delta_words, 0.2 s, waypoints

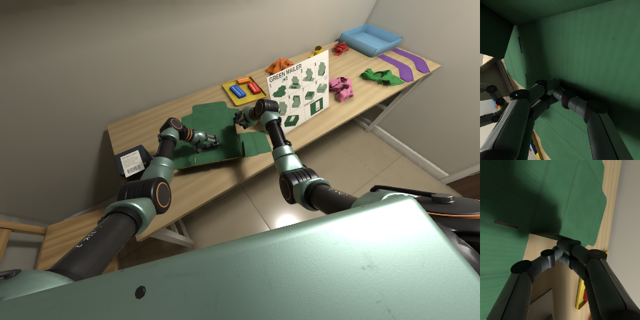R -7 602 609, -47 75 47, -45 -66 60, 0, tips 0 -4 144, 12 3 146, -12 4 147. L -126 659 498, 63 75 22, -75 66 -11, 0, tips 0 -2 141, 12 -9 148, -12 -5 147. Base. Camera 671, 0 85 53, 100 0 0

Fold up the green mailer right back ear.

R left 27 down 15 ccw 12 tipright 6t500498500i500500499m500498499 L down 19 near 2 tipnear 1 tipleft 1t500504502i500512497m500507498 B500500500
